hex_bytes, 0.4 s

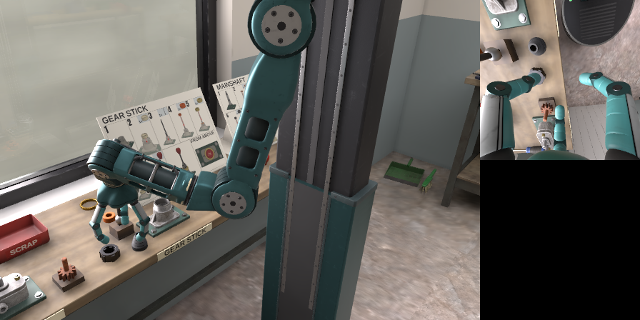R -268 624 818, 0 100 0, 16 0 -99, 73, tips 0 -45 153, 39 22 153, -39 22 153. Base. Camera 739, 1 46 89, 100 -2 0

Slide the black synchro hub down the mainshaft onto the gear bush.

80080080080080080081580080080080080080080080080092B800809
